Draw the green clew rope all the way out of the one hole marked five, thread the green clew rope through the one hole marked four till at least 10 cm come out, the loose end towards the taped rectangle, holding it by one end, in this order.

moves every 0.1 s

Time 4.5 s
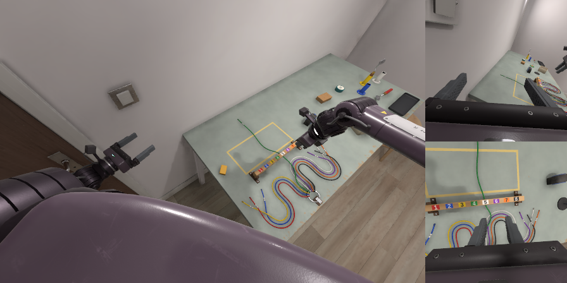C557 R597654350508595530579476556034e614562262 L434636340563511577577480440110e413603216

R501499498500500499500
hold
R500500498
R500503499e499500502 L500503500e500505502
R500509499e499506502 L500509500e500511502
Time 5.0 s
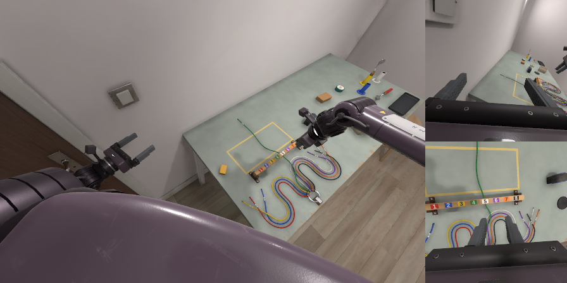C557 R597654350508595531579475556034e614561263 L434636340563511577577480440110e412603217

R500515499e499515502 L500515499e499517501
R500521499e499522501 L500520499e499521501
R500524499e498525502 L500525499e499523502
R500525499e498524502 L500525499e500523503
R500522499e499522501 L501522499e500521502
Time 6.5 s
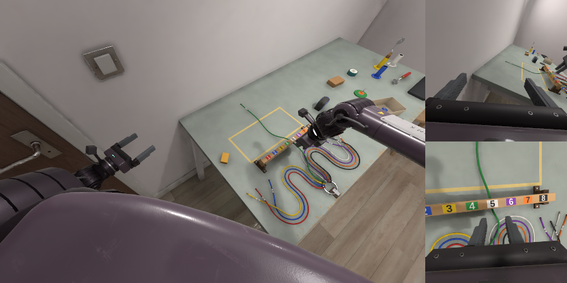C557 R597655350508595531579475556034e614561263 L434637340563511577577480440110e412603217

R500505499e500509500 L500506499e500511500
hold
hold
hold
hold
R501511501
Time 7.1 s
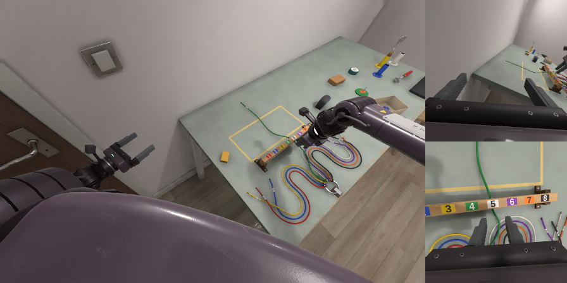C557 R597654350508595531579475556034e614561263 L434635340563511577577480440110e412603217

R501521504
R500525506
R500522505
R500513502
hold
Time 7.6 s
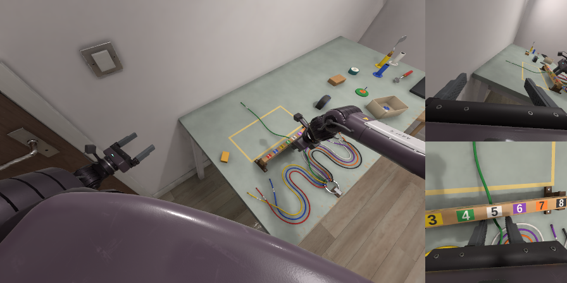C557 R597665352508595530579475556034e610566266 L434635340563511577577480440110e412603217

hold
R501499499500500500466
hold
hold
hold
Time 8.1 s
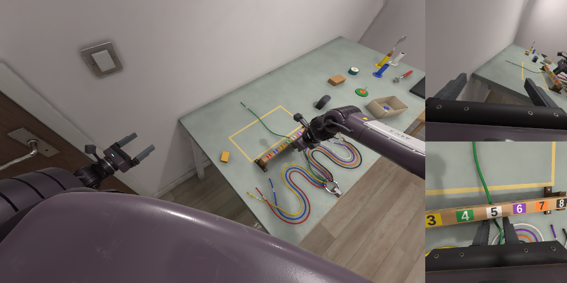C557 R597665353508595530579475556024e610566267 L434635340563511577577480440110e412603217

hold
hold
R501499496
R503497483
R505495469
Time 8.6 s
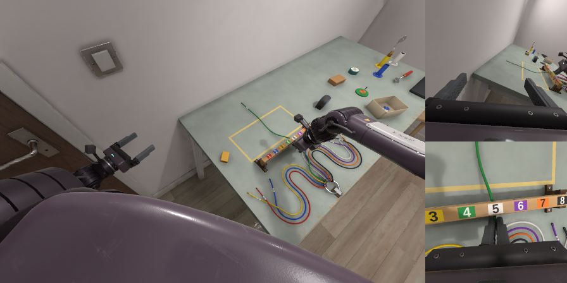C557 R598664350508595530579475556003e612566264 L434636340563511577577480440110e412603217

R506495460
R504496457500500501500
R501497455499500502500
R499499453498500502500
R499502453498500502500
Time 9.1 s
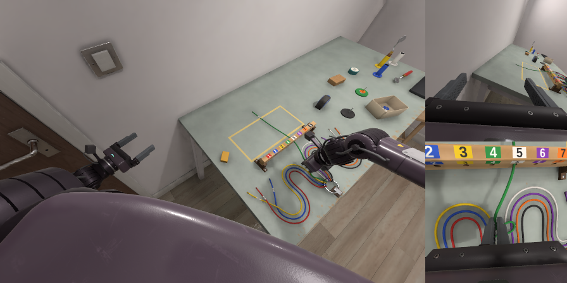C557 R599663326507595530580477556003e623563245 L434635340563511577577480440110e412603217

R500504454499500502500 L500499499
R502508457
R504512461500500501540
R502508476500500501540
R500503492500500500540
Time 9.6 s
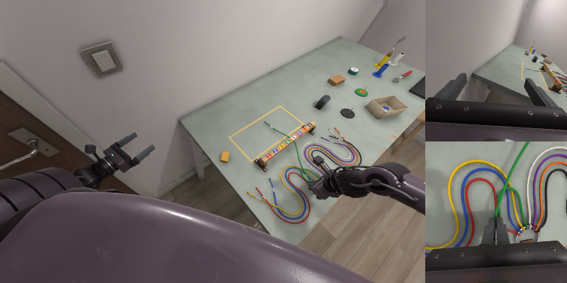C557 R600667306504596529580479556003e628562229 L434635340563511577577480440110e412603218

R499500500500499500540
R500500500499500500540
R500499499500500500529
hold
R500499499
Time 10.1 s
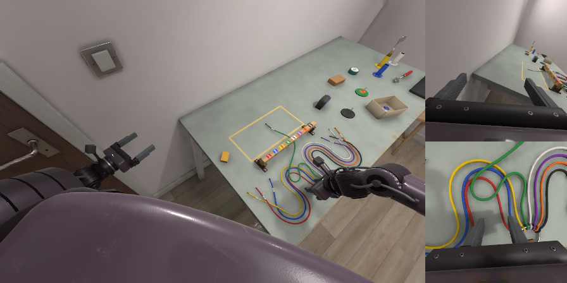C557 R600667306504596529580479557043e628562228 L434635340563511577577480440110e412603217

hold
hold
hold
hold
hold
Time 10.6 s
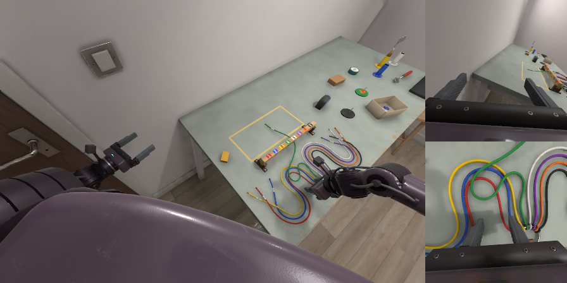C557 R600667306504596529580480557046e628562228 L434635340563511577577480440110e412603217

hold
hold
hold
R499499499
hold
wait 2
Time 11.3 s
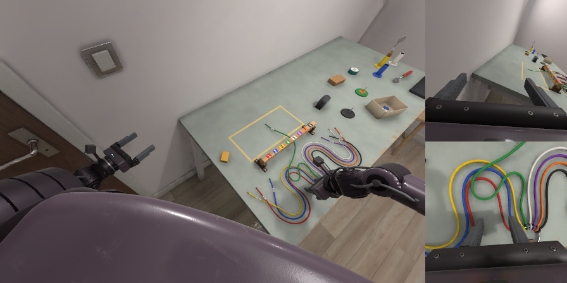C557 R600667306504596529580480557046e628562228 L434635340563511577577480440110e412603217

R499485510
R499471523500500499488e498492517
R497474532e497492525
R497485535e493498531
R497492539500500499500e490501535
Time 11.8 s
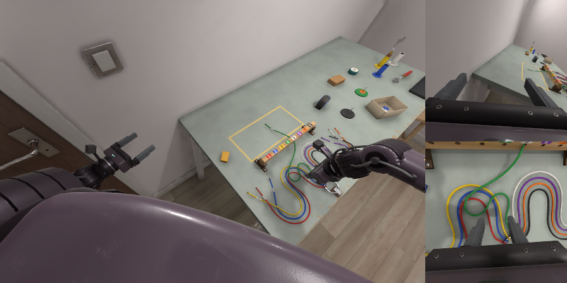C557 R599658317505596529580479557043e626560238 L434636340563511577577480440110e412603217

R497495542501500498500
R497497542
R497498543501500499500
R497497543501500498500
R498497539
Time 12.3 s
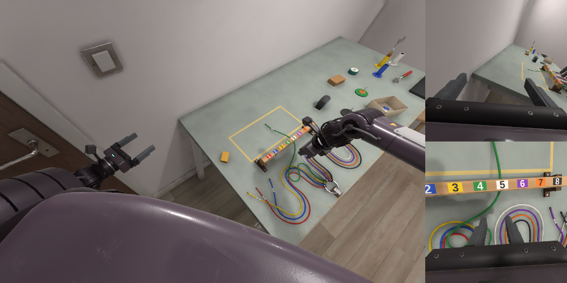C557 R598656343507595529579476557034e617562258 L434636340563511577577480440110e412603217

R498498523
R499499507
hold
R501499498501501500500
hold
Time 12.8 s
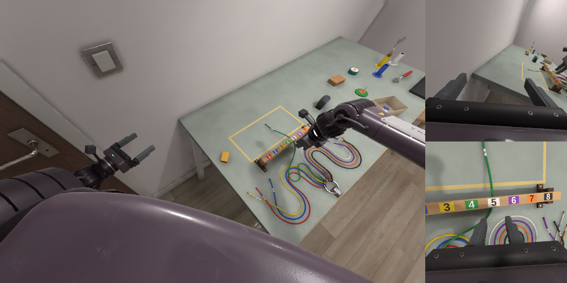C557 R597656349508595530579476556034e614562263 L434636340563511577577480440110e412603217

hold
R497509500
R494519501
R494522502
R494519503
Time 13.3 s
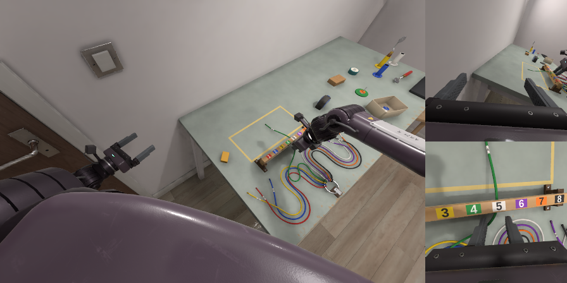C557 R595663350508595530579476556034e612566265 L434636340563511577577480440110e412603217

R496512500
hold
hold
R500499499500500500466
hold
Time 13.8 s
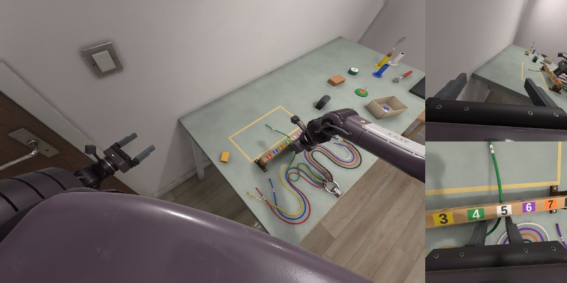C557 R594666351508595530579476556034e610567266 L434636340563511577577480440110e412603217

hold
hold
hold
hold
R501499497
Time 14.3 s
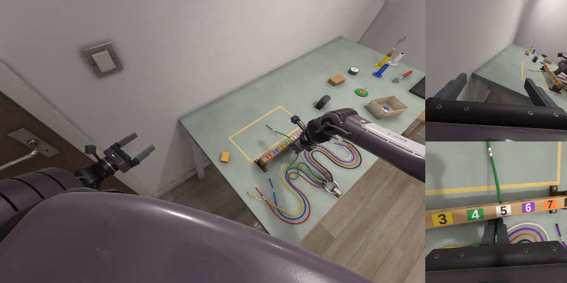C557 R594666351508595530579476556003e610567266 L434636340563511577577480440110e412603217

R507496488
R514493477
R518493471
R518495470
R516498469500499501500
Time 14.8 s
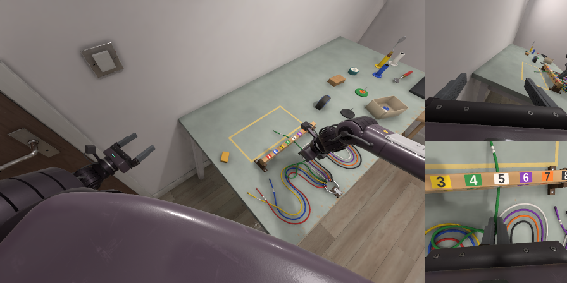C557 R601663339508595530579475556003e619565255 L434636340563511577577480440110e412603217

R513500468499499502500
R511502467499500503500
R510502468499500502500
R507501479499500501500
hold
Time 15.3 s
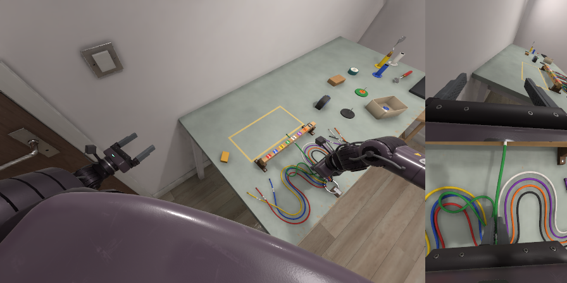C557 R607664324505596529580479557003e625563241 L434636340563511577577480440110e412603217

hold
hold
hold
hold
hold
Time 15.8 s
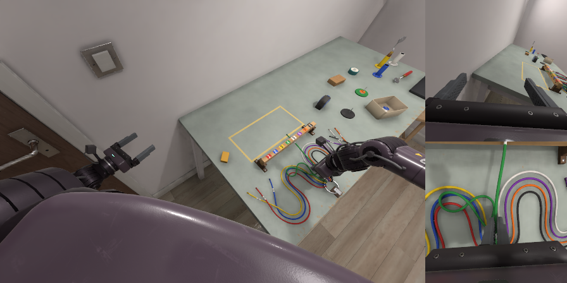C557 R607664324505596529580479557003e625563241 L434636340563511577577480440110e412603217

hold
R499505500
R499510501500500500540
R499508500500500500540
R500502500500500500540
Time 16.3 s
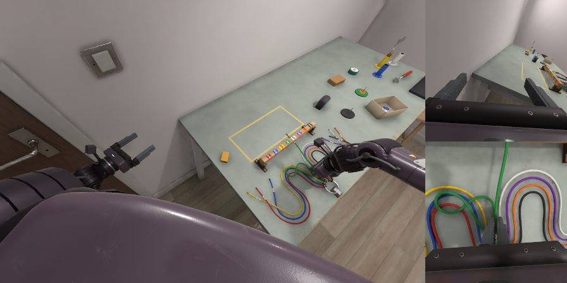C557 R607667324504596529580479557003e624564242 L434636340563511577577480440110e412603217

R500499499500500500540
R500498499500500500535
R500499499
hold
hold
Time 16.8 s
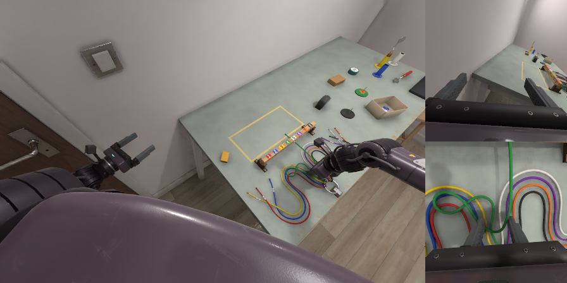C557 R607667324504596528580479557043e624564242 L434636340563511577577480440110e412603217

hold
hold
hold
hold
hold
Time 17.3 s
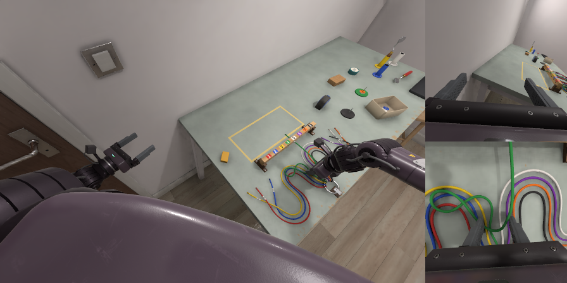C557 R607667324504596528580479557046e624564242 L434636340563511577577480440110e412603217

R496482510501500501488
R493468520502500502500e499488509
R491474523506499507500
R490489522510498512500
R491497523512497514500
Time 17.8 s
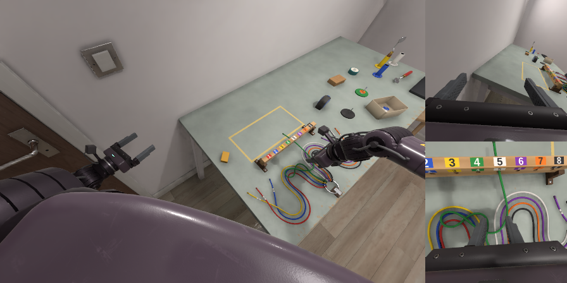C557 R604658334494593536581483556034e625562242 L434636340563511577577480440110e413603217

R491499525513497514500
R490499526513497514500
R490499525512497514500
R493499515507498509500
R497499504
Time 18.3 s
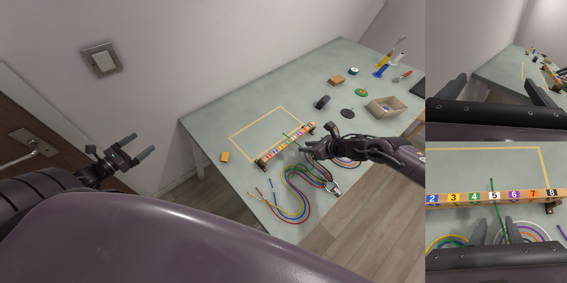C557 R599658346471580553581491558034e623567242 L434636340563511577577480440110e412603217

hold
hold
hold
hold
R497506506
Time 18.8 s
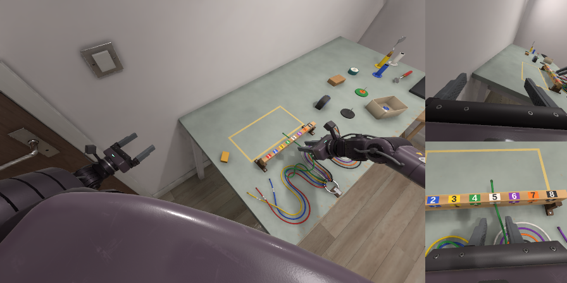C557 R599657347471580553581491558034e623567242 L434636340563511577577480440110e412603217

R494512511
R492514513
R493512512
R496507507
hold
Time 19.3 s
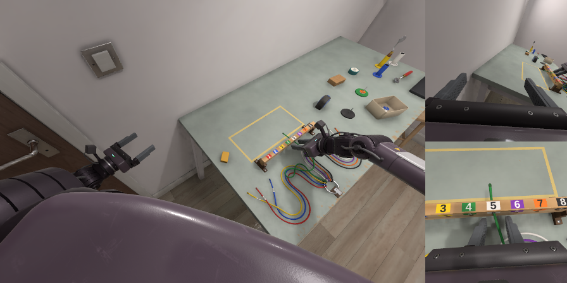C557 R596664353471580553581491558034e619571249 L434636340563511577577480440110e412603217

hold
R500499498501500500466
hold
hold
hold
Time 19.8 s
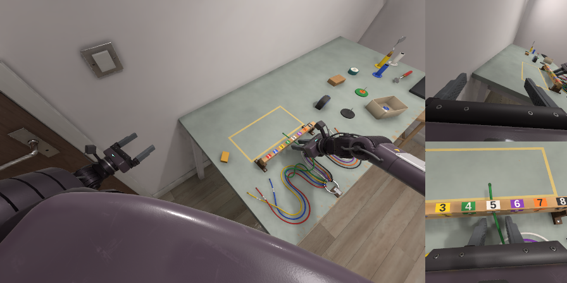C557 R596664353471579554581491558031e619571249 L434636340563511577577480440110e412603217

hold
hold
hold
hold
R501499498
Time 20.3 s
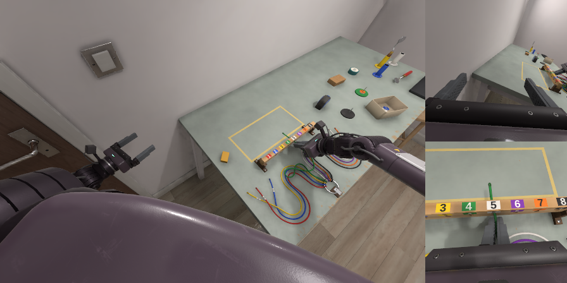C557 R596664353471579554581491558003e620571249 L434636340563511577577480440110e412603217

R507499490
R512499483500500500531
R509500486
R502499495500500500500
hold
